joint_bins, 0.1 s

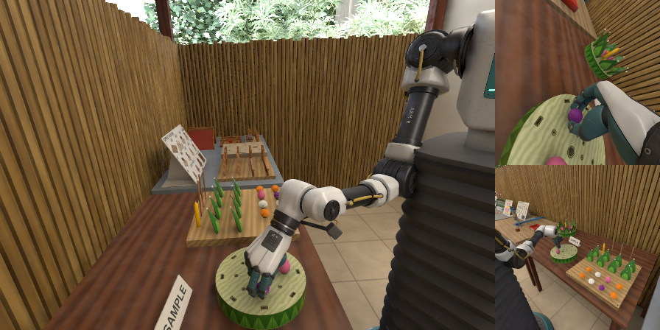R joints 16 -3 83 2 -58 -25, 547 -207 43, 11 -18 -98, 93 35 4, 23, tips 15 26 124, 24 63 125, 6 66 125, -10 43 56, -22 42 51. Torso joints 448. Base. Camera 788 150 493, -48 -81 -33, -85 52 -4

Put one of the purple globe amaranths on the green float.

128 128 128 128 128 128 22 128 123 129 128 130 129 128 130 128 128 128 128 128 128 128 128 128 128 128
